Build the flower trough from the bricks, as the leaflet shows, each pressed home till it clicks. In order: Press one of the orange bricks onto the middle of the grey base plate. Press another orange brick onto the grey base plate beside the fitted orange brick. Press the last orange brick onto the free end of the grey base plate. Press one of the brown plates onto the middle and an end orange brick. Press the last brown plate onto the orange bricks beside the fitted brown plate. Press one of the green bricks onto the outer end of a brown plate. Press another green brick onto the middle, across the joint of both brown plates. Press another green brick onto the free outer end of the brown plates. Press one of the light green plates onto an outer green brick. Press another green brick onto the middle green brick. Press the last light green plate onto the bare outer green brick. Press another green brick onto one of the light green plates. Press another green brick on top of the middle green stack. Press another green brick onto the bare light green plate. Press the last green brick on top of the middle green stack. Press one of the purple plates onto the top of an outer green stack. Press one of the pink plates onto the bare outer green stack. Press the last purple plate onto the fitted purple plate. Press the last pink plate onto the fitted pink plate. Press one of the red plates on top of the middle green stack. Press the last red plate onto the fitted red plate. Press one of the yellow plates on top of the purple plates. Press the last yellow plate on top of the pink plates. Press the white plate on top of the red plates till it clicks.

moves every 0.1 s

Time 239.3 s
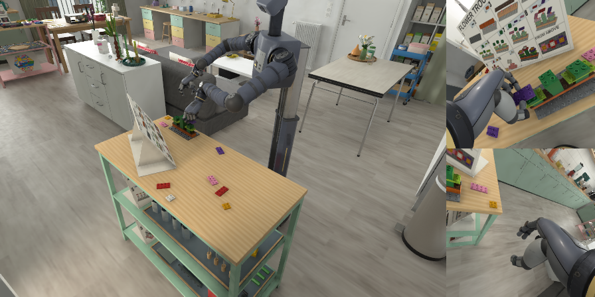C535 R443694697501600500402501481048t515515624i524578625m506578625r490540566l479539560e512628767 L458698603500600500570500572016t518475607i518433608m506455563r490457555l478458550e517641552

L497511504
L500508500
L501503499
hold
L500500500
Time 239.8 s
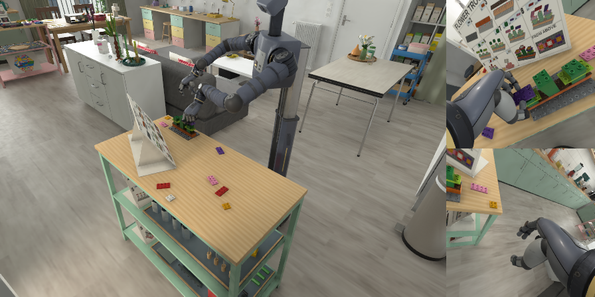C535 R443693696500600500402500481048t515515624i524578625m506578625r490540566l479539560e512628767 L457701604499600500570500572016t518475607i518433608m506455563r490457555l478458550e517643554

hold
hold
L500502499503499502500
L500504499506499503500
L501504499
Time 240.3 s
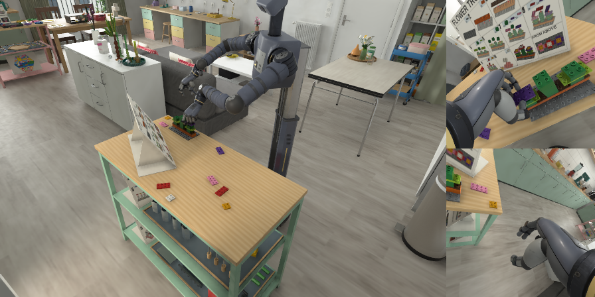C535 R443693697500600500402500481048t515515624i524578625m506578625r490540566l479539560e512628767 L457702604497600505569499572016t518475607i518433608m506455563r490457555l478458550e518643552

L501501499502500501500
L500500500
hold
hold
L500500500
L500501500500500501500
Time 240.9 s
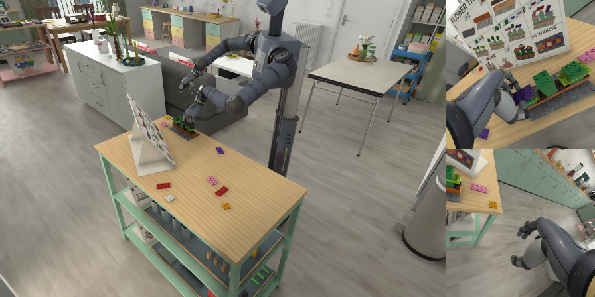C535 R443693697500600500402500481048t515515624i524578625m506578625r490540566l479539560e512628767 L457702604496600506569498572016t518475607i518433608m506455563r490457555l478458550e519644552

L500502500
L500502500
hold
L500501499
L501502499
hold
L501502500
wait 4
L502502500
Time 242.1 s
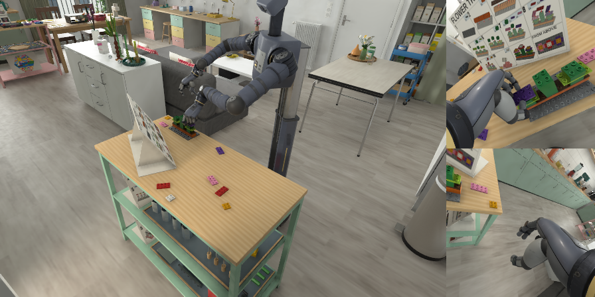C535 R443693697500600500402500481048t515515624i524578625m506578625r490540566l479539560e512628767 L456703604495600506569499572016t518475607i518433608m506455563r490457555l478458550e519644552

L502503500
L501503500
L500503500
hold
L500504499
hold
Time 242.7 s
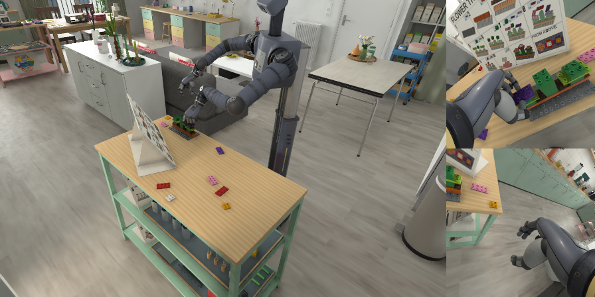C535 R443693697500600500402500481048t515515624i524578625m506578625r490540566l479539560e512628767 L457703604495600506569499572016t518475607i518433608m506455563r490457555l478458550e520645552

hold
L500504500
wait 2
Lt501495498i501506498
L500502500t500500501i500501500
L500500500t500502500i500499500
L500497500t500503500i500497500
L500493500t500504500i500496500
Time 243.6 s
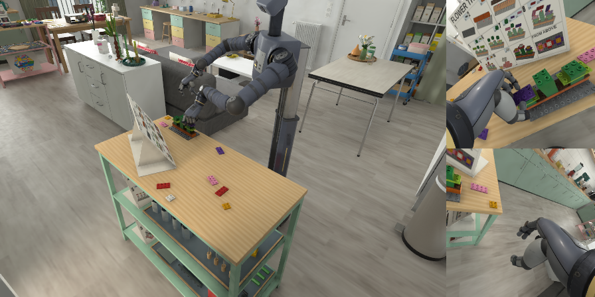C535 R443694696501600500402501481048t515515624i524578625m506578625r490540566l479539560e512628767 L457703604495600506569499572019t518477607i518431608m506455563r490457555l478458550e520645552

L501490500t499502500i499497500m500501502r500501501l500501501e497493498
L501492500i499498500m500501505r500501502l501503503
Lm500500506r500502506l500501504
Lm500500506r500501504l501501503
Lm500500506r500501507l501501505
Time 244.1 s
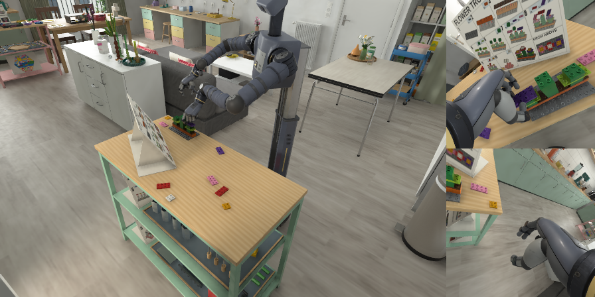C535 R443693697500600500402500481048t515515624i524578625m506578625r490540566l479539560e512628767 L457700604495600506569499572022t517478607i517428608m506456570r490459561l478460555e519643551

Lt500496500i500504500m500501505r500501506l501501505
L500499499t501495500i501505500
Li501505500
Li500505500
Lt500498500i500505500
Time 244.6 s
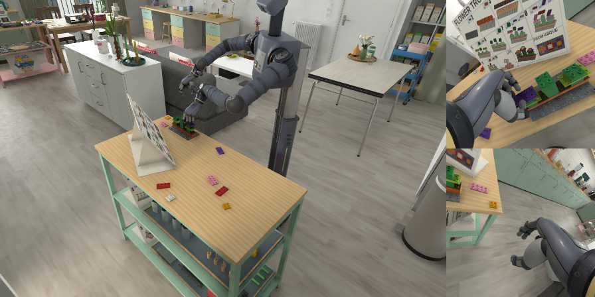C535 R443693697500600500402500481048t515515624i524578625m506578625r490540566l479539560e512628767 L457700604495600506569499572013t518473607i517435608m506456574r490460566l479461559e519643551

Lt500498500i501505500
L500501500t500497500i501505500
L500503500t500497500i501505500
L500505500t500496500i500505500
L500507500t500496500i500505500
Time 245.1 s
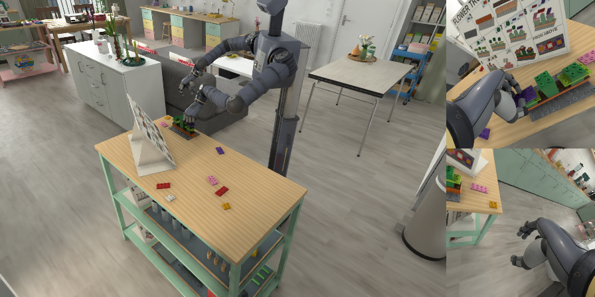C535 R443693697500600500402500481048t515515624i524578625m506578625r490540566l479539560e512628767 L457701604495600506569499572004t517468607i518443608m507456574r490460566l479461559e519643551

L500510500t500496500i500505500
L501514500t500497500i500505500
L502517499500500499500t500497501
L502520500t500498501i500503501
L502523500t500498502
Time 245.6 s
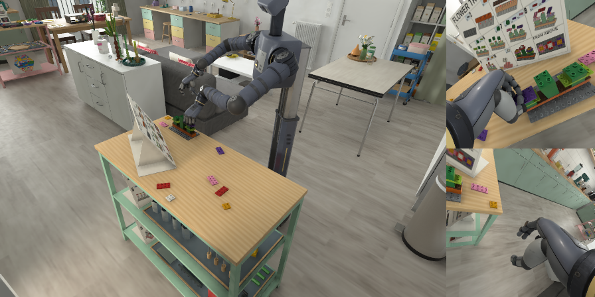C535 R444693697500600500402500481048t515515624i524578625m506578625r490540566l479539560e512628767 L456703603493600506569500573000t518462603i520449605m507456574r490460566l479461559e520644551

L502523501t500498503
L503522501500500497500
L503516501t500499503
L502510501t500499503i499497503
L502502501t500499503
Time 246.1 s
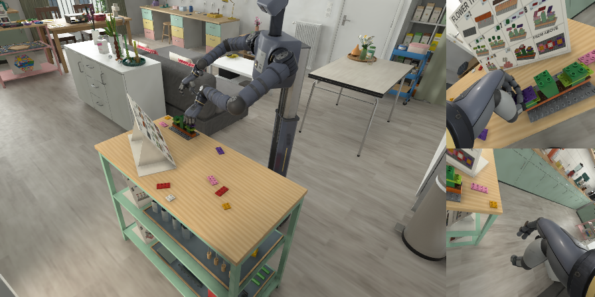C535 R444693697500600500402500481048t515515624i524578625m506578625r490540566l479539560e512628767 L456703604494600507568499573000t518460604i520448605m507456574r490460566l479461559e520645551

L501496501t500499503e498495499
L500493500t500498501i499498502e497493499
L500493500t500499499i500502500r500500499
L501496500t501495496i501506497m500500498r500500497l500499498
Lt502491495i502510495m500500497l501500497
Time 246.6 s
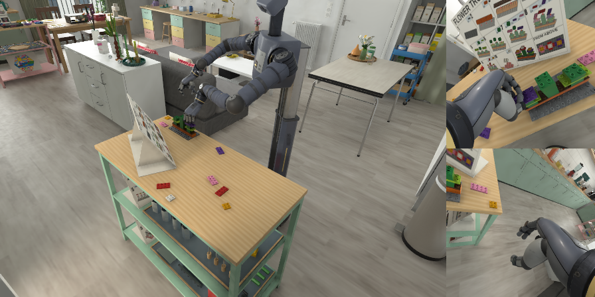C535 R443693697500600500402500481048t515515624i524578625m506578625r490540566l479539560e512628767 L457700604496600506569498573000t517459605i519447607m507456573r490460564l479461558e519643551

Lt502490494i502509494m500500497r500500497l501500497
Li502509494m500500497r500500497l501499498
R500501499 L500499500i502509494l500500498
R497503493500499500500 L500496500499500500500t501498499i501502497m500500499r500500499l501500500
R493505485500497500500 L500492499498501499500t500510501i499489500m500500502r500500502l500500502
